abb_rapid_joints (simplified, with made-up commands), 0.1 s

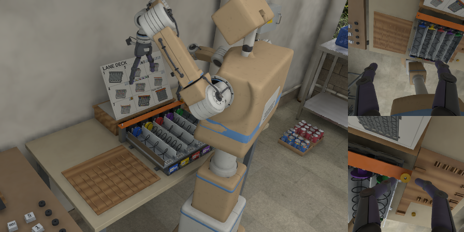R joints 55 27 -23 33 -81 -55 160, 463 -406 136, 0 0 -100, 0 -100 0, 42, tips 0 -30 146, 0 28 146. L joints 136 3 -116 81 -76 49 -106, 394 111 495, 0 0 -100, 0 -100 0, 126, tips 0 75 146, 0 -74 147. Torso joints 718. Base. Camera -305 1108 1105, 39 -74 -55, -85 -52 9
T_ROB_R: MoveAbsJ [54.5,27.4,-22.8,32.7,-80.7,-55.4,160.5], v10, fine, tool0;
T_ROB_R: g_MoveTo 41.8;
T_ROB_R: Set_thumb [0.0,-30.5,145.5];
T_ROB_R: Set_index [0.0,27.9,146.4];
T_ROB_L: MoveAbsJ [136.2,2.5,-115.6,81.0,-76.4,48.8,-106.4], v10, fine, tool0;
T_ROB_L: g_MoveTo 126.1;
T_ROB_L: Set_thumb [0.0,74.6,146.0];
T_ROB_L: Set_index [0.0,-74.0,146.6];
Set_torso [718.0];
Set_base [0.0,0.0,0.0];

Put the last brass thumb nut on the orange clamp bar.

T_ROB_R: MoveAbsJ [54.3,26.2,-16.2,34.2,-84.0,-61.5,161.0], v300, fine, tool0;
T_ROB_R: g_MoveTo 45.3;
T_ROB_R: Set_thumb [0.0,-31.1,145.4];
T_ROB_R: Set_index [0.0,30.5,146.3];
T_ROB_L: MoveAbsJ [136.1,2.6,-115.6,81.1,-76.3,48.6,-106.3], v10, fine, tool0;
Set_torso [718.9];
Set_base [0.0,-0.1,0.0];
